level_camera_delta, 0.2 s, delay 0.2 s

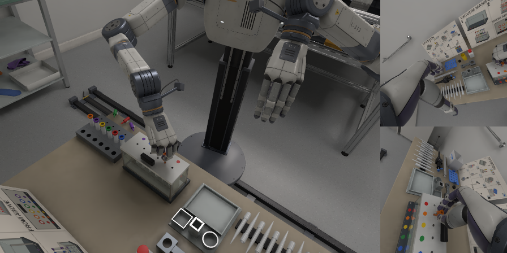R -20 625 500, -2 100 -3, 53 -1 -85, 5, tips 15 34 124, 24 55 125, 6 54 126, -10 43 56, -22 42 51. L 210 371 476, 0 100 0, 37 0 93, 96, tips 15 12 123, 21 -106 124, 4 -106 125, -13 -107 122, -28 -104 102. Camera 1593, 6 71 70, 100 -9 0

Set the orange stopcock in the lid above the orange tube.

R500511500500500500495t500510497i499498499m499493496r500500500l501499501 L500500500
